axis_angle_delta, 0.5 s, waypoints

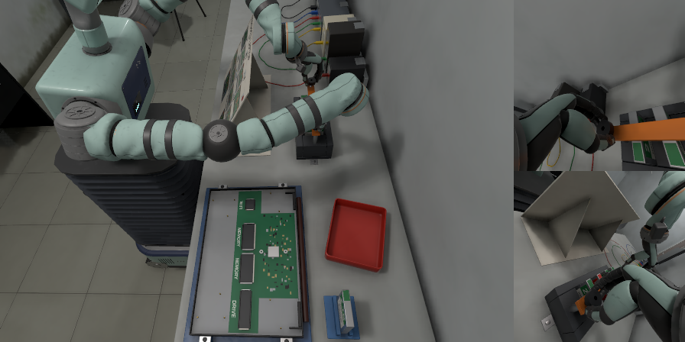R 618 -64 121, 0 0 -100, -35 94 0, 20, tips 12 22 104, 20 55 106, 6 54 104. L 616 130 121, 0 0 -100, -81 -59 0, 21, tips 13 -21 105, 20 -54 105, 5 -55 105. Base. Camera 532 -664 743, -10 58 -81, 99 4 -9

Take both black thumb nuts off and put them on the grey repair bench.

right position: -0.1 -0.8 1.1; rotation: 0.00 0.01 -1.00 11.4; gripper: 0.5; thumb: 0.3 0.6 -0.2; index: -0.1 -0.5 -0.1; middle: -0.1 0.0 0.0
left position: -0.2 1.7 4.1; rotation: 0.00 0.01 -1.00 7.7; gripper: 0.6; thumb: 0.1 -1.1 -0.3; index: -0.1 0.6 -0.2; middle: 0.0 0.4 -0.2
base: 0.0 0.0 0.0
